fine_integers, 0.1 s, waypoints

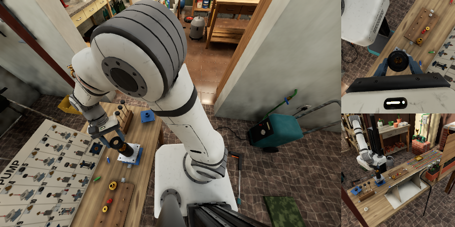R 168 394 265, -41 -20 -89, -44 90 0, 56. Base. Camera -9 146 788, 52 -3 -85, -5 -100 0
16770,39394,26547,6044,-26096,1483,5561,0,0,0

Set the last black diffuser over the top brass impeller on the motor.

16169,38916,24300,6033,-26072,1491,5120,79,0,6
